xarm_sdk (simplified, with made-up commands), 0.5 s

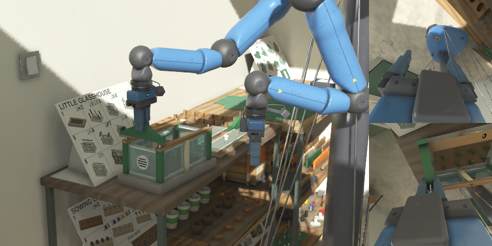R 568 146 207, 0 -1 -100, -52 -85 1, 19. L 211 251 155, 0 0 -100, 0 -100 0, 94. Base. Camera 301 1918 734, 7 -96 -28, -100 -7 1
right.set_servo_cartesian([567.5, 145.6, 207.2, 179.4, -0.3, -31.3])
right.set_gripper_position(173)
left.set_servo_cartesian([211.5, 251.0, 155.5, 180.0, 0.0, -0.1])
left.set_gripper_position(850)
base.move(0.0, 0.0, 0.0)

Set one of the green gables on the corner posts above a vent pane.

right.set_servo_cartesian([566.6, 146.7, 199.9, 179.3, -0.3, -31.3])
right.set_gripper_position(0)
left.set_servo_cartesian([211.5, 251.3, 155.4, 180.0, 0.0, -0.1])
base.move(0.2, -0.1, 0.0)
